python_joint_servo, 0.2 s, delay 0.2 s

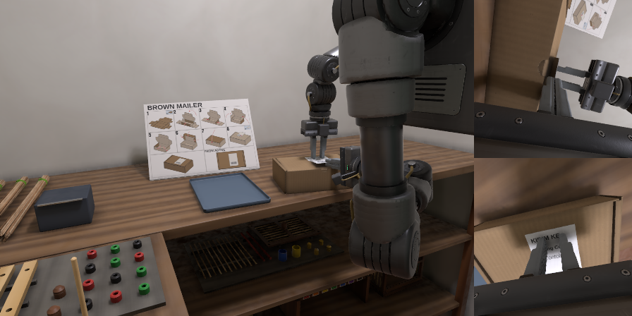R joints 96 -4 -119 82 -62 8 14, 524 -7 88, 4 -1 -100, -28 -96 0, 20. L joints -6 0 -64 110 64 -11 -109, 431 18 88, 99 -4 -13, 13 -2 99, 0. Torso joints 764. Base. Camera -283 647 362, 88 -39 -26, -41 -91 -4
right.servo_j([1.681, -0.077, -2.080, 1.435, -1.081, 0.141, 0.241])
right.gripper.move(0.020)
left.servo_j([-0.105, -0.002, -1.118, 1.921, 1.109, -0.193, -1.901])
left.gripper.move(0.000)
torso.move(0.764)
base.move(0.000, 0.000, 0.000)

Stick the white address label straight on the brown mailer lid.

right.servo_j([1.673, -0.078, -2.085, 1.430, -1.074, 0.134, 0.238])
left.servo_j([-0.104, -0.007, -1.116, 1.950, 1.112, -0.211, -1.920])
left.gripper.move(0.013)
